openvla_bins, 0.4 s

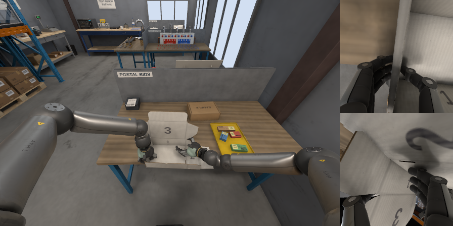R 86 211 814, -55 -8 83, -55 78 -29, 67, tips 0 -46 145, 23 34 146, 0 38 146, -23 39 146. L -137 286 757, -3 68 74, 100 1 2, 13, tips 0 17 143, 23 -13 145, 0 -14 145, -23 -15 146. Base. Camera 745, 0 -75 -66

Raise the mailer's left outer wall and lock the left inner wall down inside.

128 128 128 128 128 128 133 128 128 128 128 128 128 128 128 128 128 128 128 128 129 128 129 128 128 0 128 127 128 128 132 127 128 132 127 128 132 127 128 128 128
